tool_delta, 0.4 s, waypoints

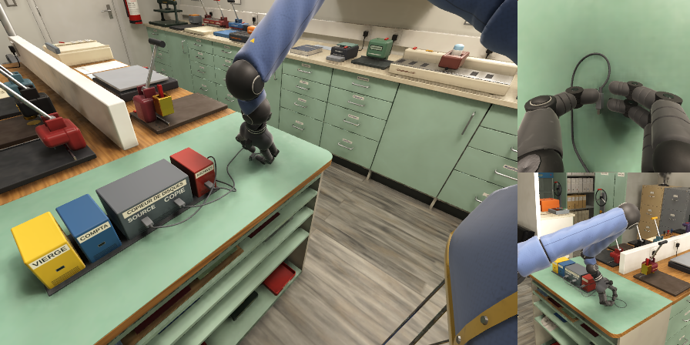R -3 492 761, 1 85 53, 84 28 -46, 12, tips 0 -18 158, 15 16 160, -15 16 160. Camera 512, 1 61 80, 100 -1 0

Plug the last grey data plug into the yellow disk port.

R498501503500499499501t500500500i500500500m500500500
